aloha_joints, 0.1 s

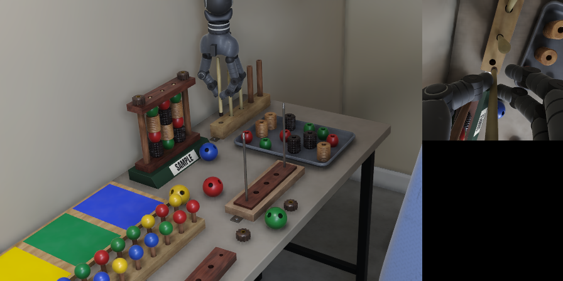R joints 120 28 -127 84 -69 26 -58, 901 -242 143, 4 1 -100, -93 -36 -4, 8, tips 0 -10 175, 15 27 178, -15 13 174. Torso joints 519. Base. Camera -247 945 840, 63 -62 -46, -73 -68 -7
[2.090, 0.496, -2.208, 1.466, -1.208, 0.458, -1.014, 0.05, 0.000, -0.010, 0.175, 0.015, 0.027, 0.178, -0.015, 0.013, 0.174, 0.519, 0.000, 0.000, 0.000]

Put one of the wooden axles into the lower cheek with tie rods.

[2.149, 0.489, -2.199, 1.521, -1.244, 0.499, -0.983, 0.00, 0.000, -0.007, 0.174, 0.015, 0.026, 0.178, -0.015, 0.008, 0.172, 0.518, 0.000, 0.000, 0.000]
